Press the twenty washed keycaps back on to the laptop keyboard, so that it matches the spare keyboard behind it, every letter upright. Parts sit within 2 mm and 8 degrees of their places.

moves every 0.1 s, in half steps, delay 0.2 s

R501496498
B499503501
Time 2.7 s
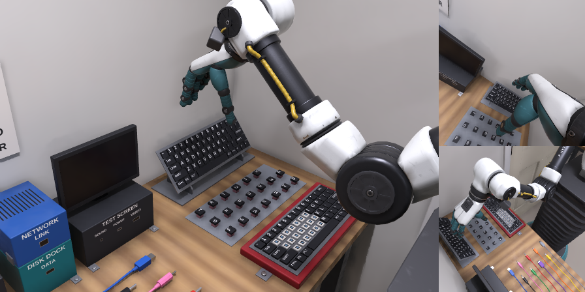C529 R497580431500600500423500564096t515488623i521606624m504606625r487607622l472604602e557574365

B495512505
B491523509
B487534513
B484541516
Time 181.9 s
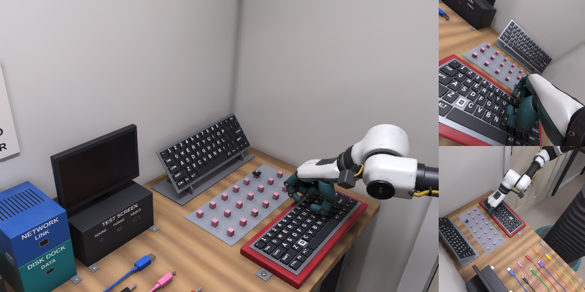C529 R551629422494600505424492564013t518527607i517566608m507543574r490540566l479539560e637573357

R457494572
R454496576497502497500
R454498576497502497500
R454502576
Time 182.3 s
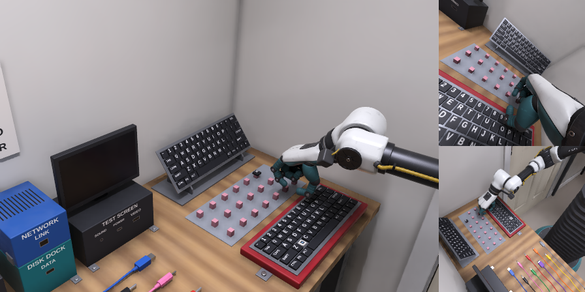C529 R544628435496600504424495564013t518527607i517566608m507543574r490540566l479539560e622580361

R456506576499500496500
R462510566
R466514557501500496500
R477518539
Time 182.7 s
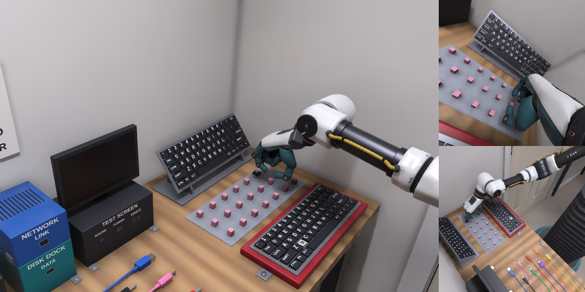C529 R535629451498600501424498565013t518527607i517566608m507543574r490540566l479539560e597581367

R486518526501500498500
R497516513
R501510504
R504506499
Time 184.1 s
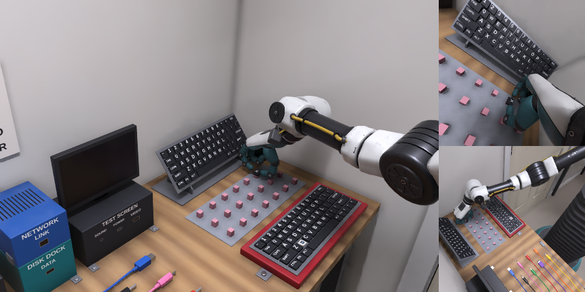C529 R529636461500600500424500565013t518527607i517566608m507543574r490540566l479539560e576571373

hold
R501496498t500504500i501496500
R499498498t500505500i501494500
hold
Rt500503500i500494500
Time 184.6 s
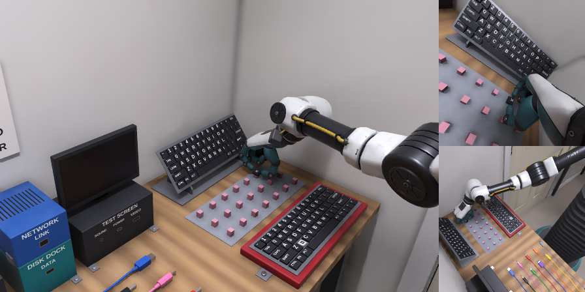C529 R530636461500600500424500565012t518528607i517566608m507543574r490540566l479539560e577571373

Ri501494500
Ri500497500
R501496498t500500498i500498498r500501499l500500499
Rt500501497i500498497m500500497r500500497l500500497
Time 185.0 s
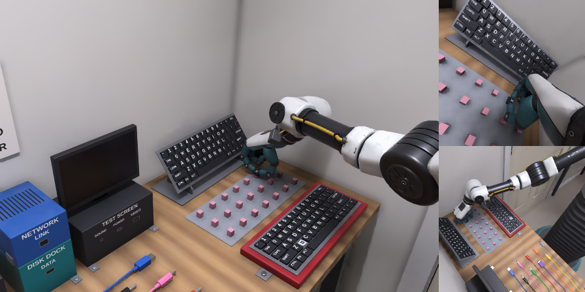C529 R529636461500600500424500565004t517532607i518559609m507543574r490540566l479539560e576571373

R501490496t500503498i501495498
R500482494500498500500t501504499m500500497r500500497
R503474489500488500500t500503499m500500497r500500497l501501498
R506470482500476500500
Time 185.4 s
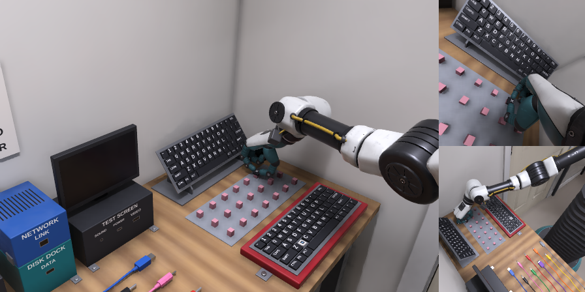C529 R529636461500600500424500565005t517531606i518559608m507543571r490540564l479539557e576571373

R510472468500466500500t500503498i501495497m500500497r500501498l500501498
R511478458500462500500
R514482444500462500500
R515484434500460500500m500501499r500501498l500500499
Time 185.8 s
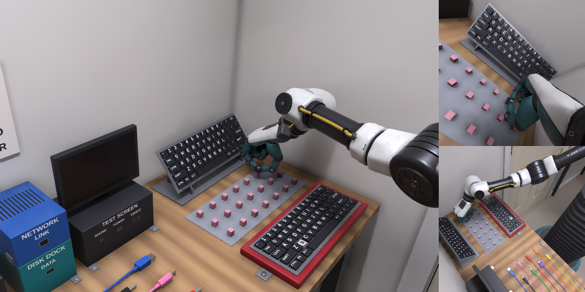C529 R530631458500600500415500553004t518532607i518559609m507543568r490540561l479540555e582572373

R516486429500460500500
R515488432498460501500
R513492432498460501500
R513496432498460501500
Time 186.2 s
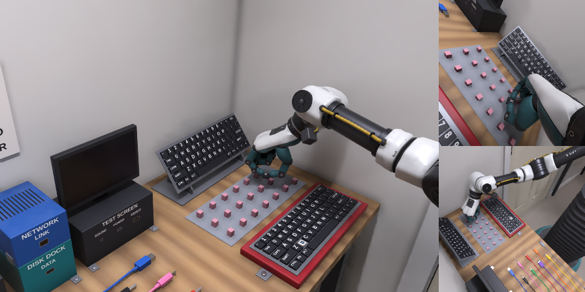C529 R533629446501600501404500528004t518532607i518559609m507544566r490541559l478541554e594576371

R514498430498460501500
R517498431498458501500
R519496433498460501500
R520494435498460501500
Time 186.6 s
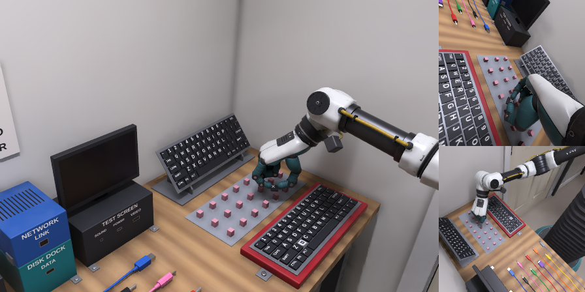C529 R536628433501600501400501501005t518532607i518559609m507544566r490542559l478541554e604577369

R519494433498460501500
R517496431498460501500
R517498433500460500500
R518500435500460500500
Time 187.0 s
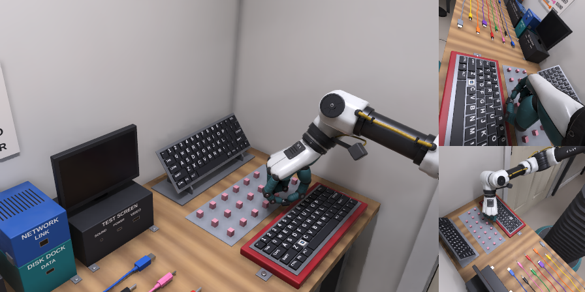C529 R539628420500600501404500472005t518532607i518559609m507544566r490542559l478541554e613577368

R516502436498460501500
R514506436498460501500
R512508445498460499500
R510510458499462498500
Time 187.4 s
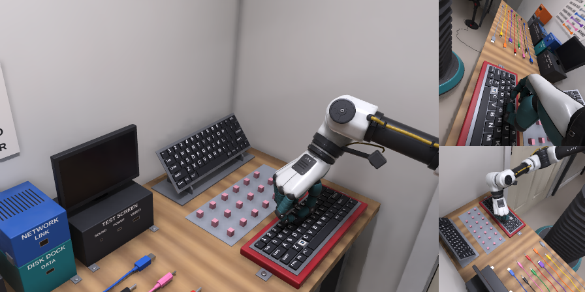C529 R542628408500600501413500450005t518532607i518559609m507544566r490542559l478541554e618576366

R505510474500470500500
R502508483500480500500
R500506492498490501500
R499506496
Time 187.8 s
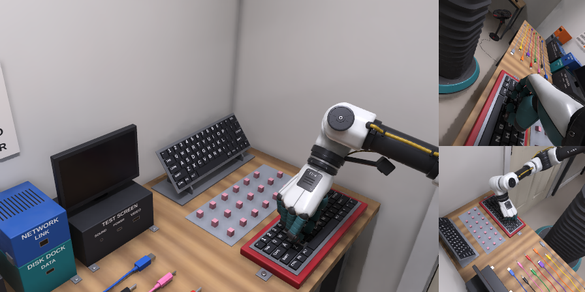C529 R545631398500600501432500427005t518532607i518559609m507544566r490542559l478541554e617579364

R499502498499498498500
hold
hold
R499498498
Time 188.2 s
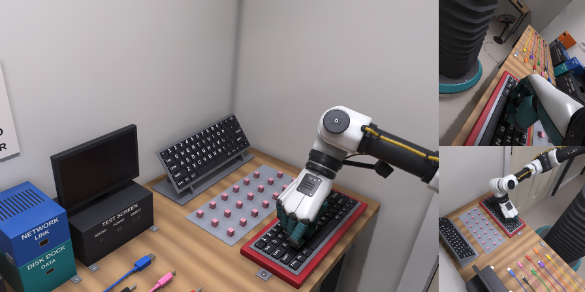C529 R545633397500600500436500424005t518532607i518559609m507544566r490542559l478541554e615581363

hold
hold
R498500501
R498502501
R498500499
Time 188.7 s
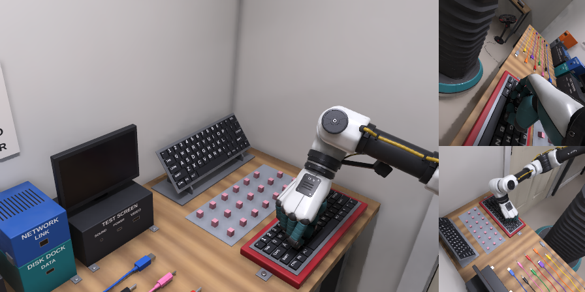C529 R545633397500600500436500423005t518532607i518559609m507544566r490542559l478541554e614581363

hold
hold
hold
R499498498
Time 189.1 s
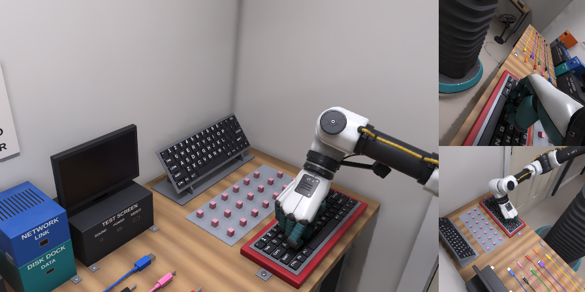C529 R544633397500600500436500423005t518532607i518559609m507544566r490542559l478541554e613581363

R498500501
hold
hold
Rt499502498i500496498
Rt500501500i500499500
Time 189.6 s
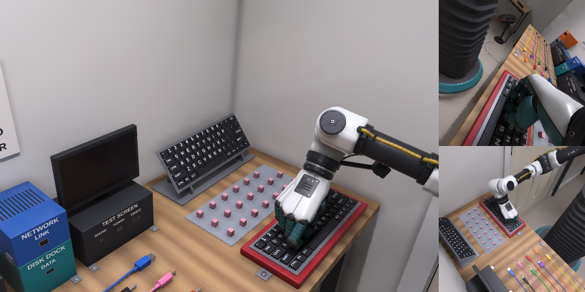C529 R544633398500600500436500423005t518532607i519559608m507544566r490542559l478541554e613581363

Rt500499500i500501500
Rt500496500i500503500
Rt500494500i500506500
Rt499493501i499509500m500499504r500499503l500499502
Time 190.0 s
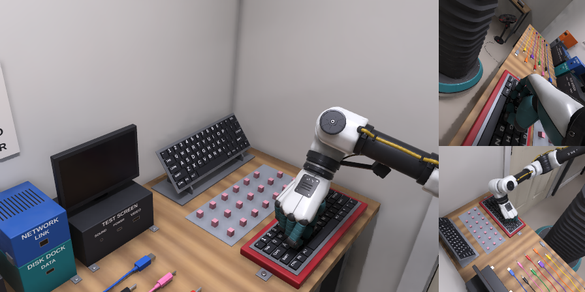C529 R544633398500600500436500423005t518532607i518559608m507544566r490542559l478541554e613581363

Rt499494501i499509500m500499505r500498503l500499504
Rt498496500i498507500m500500506r500498504
R499498498501500502500r500499503l501499504
R499492496497500503500t499499499i499501500m500500503l501500502
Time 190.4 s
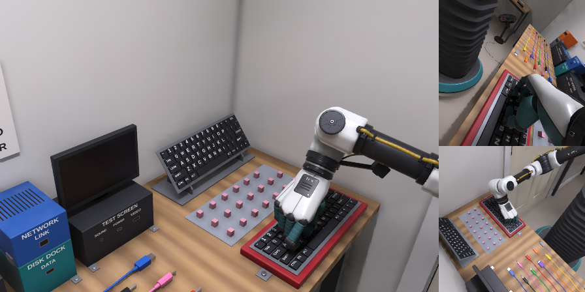C529 R544633398500600500436500423015t518525607i518567608m507543570r490540561l478540556e613581363

R496486493495500505500r500500502
R489486480491500506500t500503500i500497500l500500501
R484492471490500509500t501504500
R487502476r500501501
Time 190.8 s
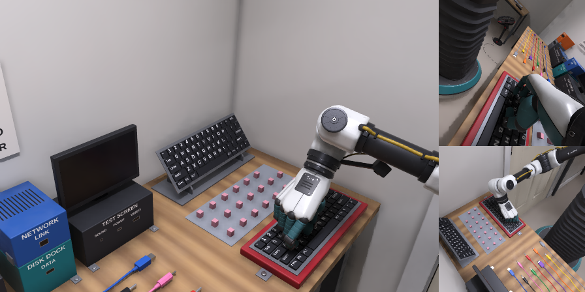C529 R544632397498600497436497423018t516523606i517570608m507543574r490539565l479539559e614581363

R494508487i500498500
R499510496i500499500
R500508500
R500506500
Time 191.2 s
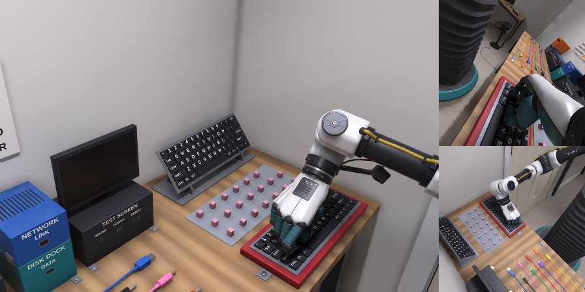C529 R541633393494600494436491424013t517528606i517567608m507543574r491540566l479539560e614582362

hold
Rt500498502
hold
Rt499497503
R499498496
R499488496t499497503
R500476500500506500500t499497503
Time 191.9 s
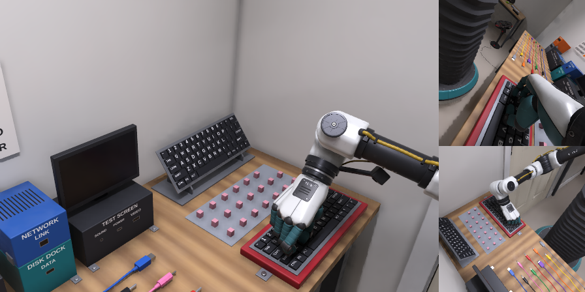C529 R542633393494600494436492424011t518529605i517567608m507543574r491540566l479539560e614582362

R498460509500518500500t500499501
R495446514501530498500t500501499
R494438518503536497500
R493438527503538497500
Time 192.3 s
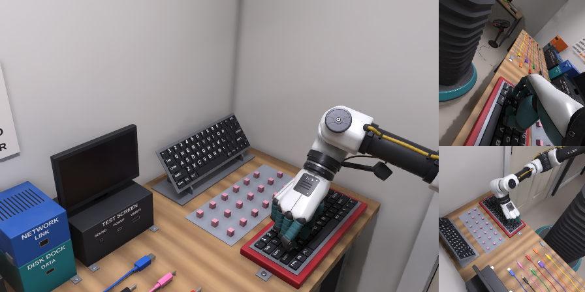C529 R541630394494600494432492427014t517526608i517567608m507543574r491540566l479539560e617579364

R489442538501538498500
R487452545501540498500
R488462549503540497500
R489474551503540495500
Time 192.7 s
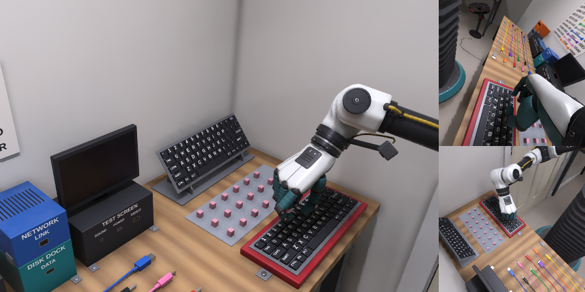C529 R540618400496600497415495447013t517527607i517567608m507543574r491540566l479539560e624570369

R487486551501540496500
R486496549501538498500
R488498549501534498500
R491498550501524498500
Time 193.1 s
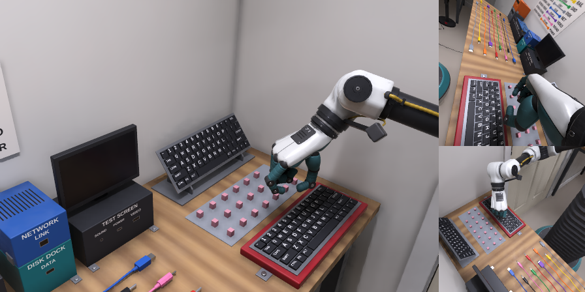C529 R538613411498600499404498473013t517527607i517567608m507543574r491540566l479539560e624568371

R489498551501514498500
R490498540
R492496525
R496496509
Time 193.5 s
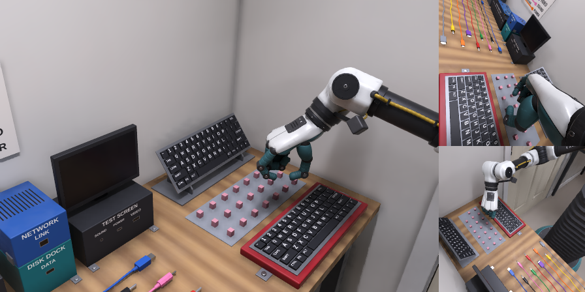C529 R536613420500600499400499490013t517527607i517567608m507543574r491540566l479539560e617572371

hold
hold
hold
R499496498
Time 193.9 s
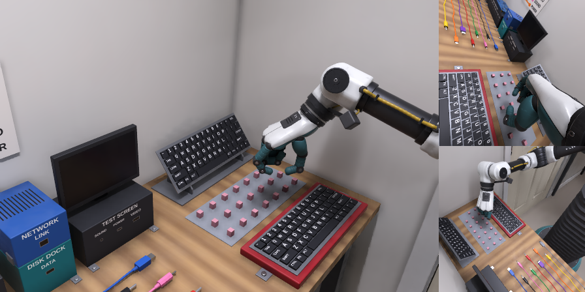C529 R535613425500600500400500492013t517527607i517567608m507543574r491540566l479539560e613572372

R499494498t499494500i499506500
R499478498t498486506i498517508
R502460499t499481513i498525517
R500452500t499474516i499530515
R500454500t499474510
